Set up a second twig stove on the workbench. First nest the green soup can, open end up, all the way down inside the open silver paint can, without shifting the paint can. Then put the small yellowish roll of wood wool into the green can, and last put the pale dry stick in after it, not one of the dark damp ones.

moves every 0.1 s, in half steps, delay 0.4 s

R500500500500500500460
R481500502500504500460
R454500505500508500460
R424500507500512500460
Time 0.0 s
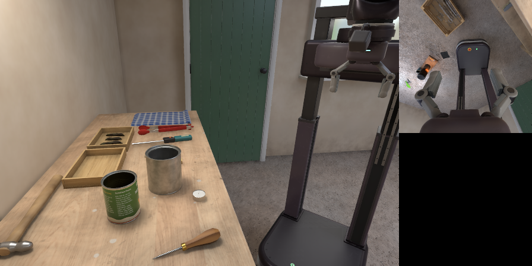C522 R576526367499600500422499562070e590477389

R406500509500514500469
R397500511500516500500
R396500511500516500500
R394500512500516500500
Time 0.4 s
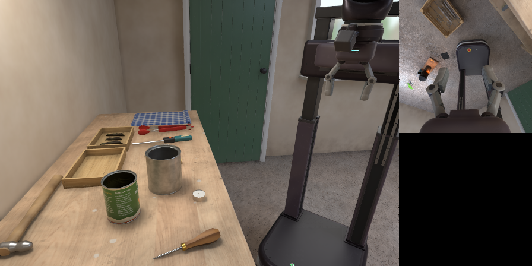C522 R570526368500600500424499566044e586477389

R394500512501518502500
R396500511501518502500
R397500511500516500500
R396500511500516500500
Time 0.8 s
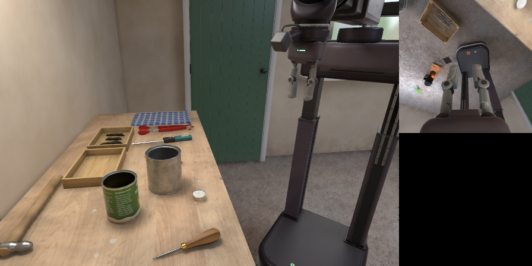C522 R547526371500600500433500574020e566477389

R396500511501518502500
R396500511501518502500
R396500511500516500500
R396500511500516500500
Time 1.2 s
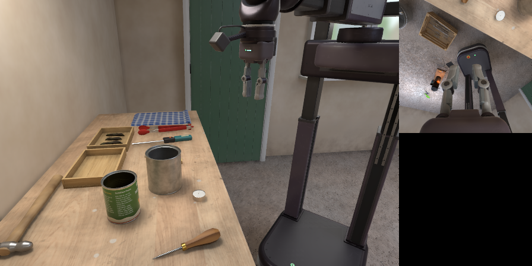C522 R524526374501600500443500582020e545477390

R396500511501516502500
R396500511501516502500
R396500511500518500500
R396500511498518501500
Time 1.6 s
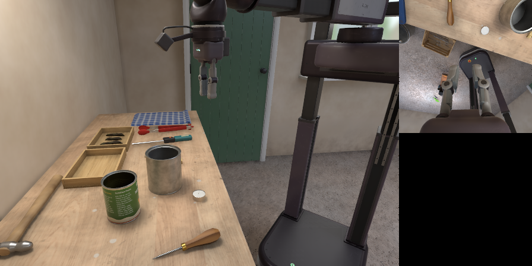C522 R501526377501600500454500589020e524477391

R396500511498516501500
R396500511500516500500
R396500511501516502500
R409500512501514502500
